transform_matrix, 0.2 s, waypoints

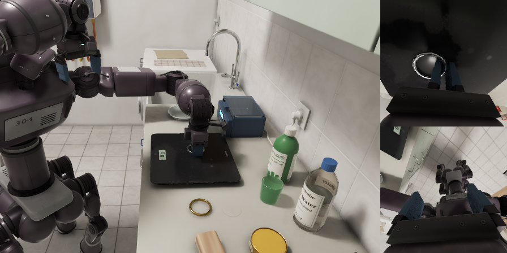R 453 77 329, 0 0 -100, 0 -100 0, 94. L 716 340 37, 0 1 -100, 73 -68 -1, 14. Camera 1200 -357 623, -52 69 -50, 78 63 6
right matrix: 1.000 0.001 -0.001 0.453 0.001 -1.000 0.000 0.077 -0.001 0.000 -1.000 0.329; gripper: 0.094
left matrix: 0.685 0.729 -0.002 0.716 0.729 -0.684 0.015 0.340 0.009 -0.012 -1.000 0.037; gripper: 0.014

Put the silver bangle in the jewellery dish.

right matrix: 1.000 0.000 -0.001 0.453 0.000 -1.000 0.001 0.077 -0.001 -0.001 -1.000 0.329
left matrix: 0.685 0.729 -0.003 0.715 0.729 -0.685 0.015 0.340 0.009 -0.012 -1.000 0.037; gripper: 0.000
